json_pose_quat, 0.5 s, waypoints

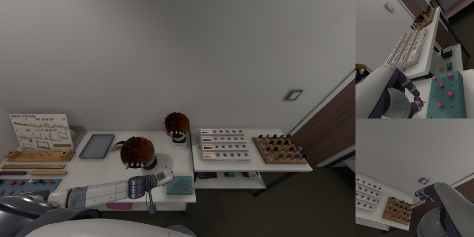R 455 -427 775, 0 0 -100, 100 0 0, 96, tips 15 -12 123, 21 106 124, 4 106 125, -13 107 122, -28 104 102. L 351 113 144, 25 -13 -96, -66 70 -27, 0, tips 15 -36 124, 16 -57 125, 7 -45 63, -10 -43 56, -22 -42 51. Base. Head 13 44. Camera 129 19 855, 70 17 -70, 23 -97 0
{"right": {"position": [0.455, -0.427, 0.775], "rotation": [0.000, 0.707, 0.707, -0.001], "gripper": 0.096, "thumb": [0.015, -0.012, 0.123], "index": [0.021, 0.106, 0.124], "middle": [0.004, 0.106, 0.125], "ring": [-0.013, 0.107, 0.122], "little": [-0.028, 0.104, 0.102]}, "left": {"position": [0.351, 0.113, 0.144], "rotation": [0.094, -0.371, 0.917, -0.110], "gripper": 0.000, "thumb": [0.015, -0.036, 0.124], "index": [0.016, -0.057, 0.125], "middle": [0.007, -0.045, 0.063], "ring": [-0.010, -0.043, 0.056], "little": [-0.022, -0.042, 0.051]}, "base": [0.000, 0.000, 0.000], "head": [0.233, 0.769]}

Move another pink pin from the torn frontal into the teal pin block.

{"right": {"position": [0.456, -0.427, 0.774], "rotation": [0.000, 0.707, 0.707, 0.000]}, "left": {"position": [0.402, 0.073, 0.098], "rotation": [0.011, -0.370, 0.929, -0.025], "thumb": [0.017, -0.047, 0.120], "index": [0.018, -0.046, 0.121], "little": [-0.021, -0.041, 0.052]}}
